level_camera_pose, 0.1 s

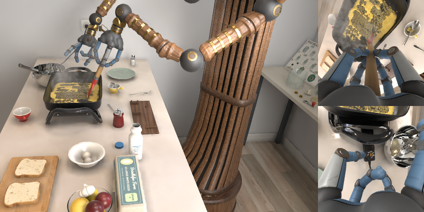R -447 705 1769, -27 88 -38, -81 0 58, 55, tips 0 -37 179, 141 0 160, 0 38 178, 26 0 113. L -252 572 1440, -36 93 -6, -7 3 100, 20, tips 0 20 178, 20 1 179, 0 -20 178, -19 0 178. Base. Camera 844, 4 49 87, 100 -8 0
R388676692473588462419500558055t500500500i500500500m500500500r500500500 L437643610464593494493503600020t500500500i500500500m500500500r500500500 B500500500

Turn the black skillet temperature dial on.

R388677692473588462419500558055i499500500 L439640607478597497493501600005t498482489i470500481m500527483r527501483
